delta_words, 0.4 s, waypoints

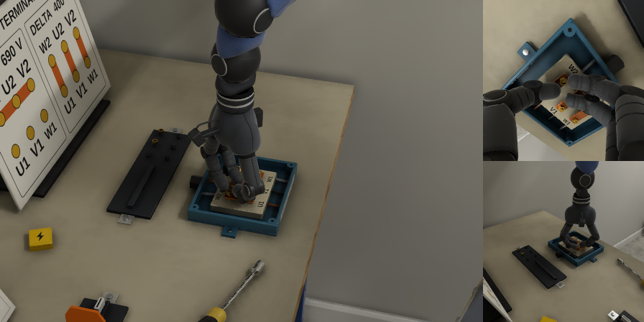R 3 884 1082, 0 100 0, -51 0 86, 7, tips 0 -15 159, 15 15 160, -15 13 160. Base. Camera 1718, 1 60 80, 100 -2 0

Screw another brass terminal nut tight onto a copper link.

R left 2 near 2 tipaway 1 cw 6 tipright 2 open 1t500500500i500499500m500501500 B500500500
